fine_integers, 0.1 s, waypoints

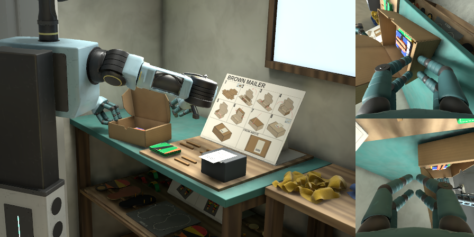R 562 -259 996, 47 62 -64, -80 61 0, 5, tips 19 -11 131, 19 11 131, -19 9 131, -19 -10 131. L 573 38 918, -1 -82 -57, 0 57 -82, 10, tips 19 13 131, 19 -13 131, -19 -12 131, -19 13 131. Base. Camera -1336 -968 1561, 90 34 -28, 35 -93 2
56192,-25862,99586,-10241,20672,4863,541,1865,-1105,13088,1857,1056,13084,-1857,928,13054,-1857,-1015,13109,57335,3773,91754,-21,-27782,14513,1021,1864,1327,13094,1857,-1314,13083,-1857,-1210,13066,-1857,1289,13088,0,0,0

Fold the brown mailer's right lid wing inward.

55701,-23818,99473,-10245,20708,4845,2999,1865,-2379,13082,1857,2413,13084,-1857,3121,13049,-1857,-2387,13115,57262,3824,90792,-111,-27944,14311,104,1871,1287,13086,1857,1512,11692,-1857,-1272,13110,-1857,1325,13100,-2,4,-1
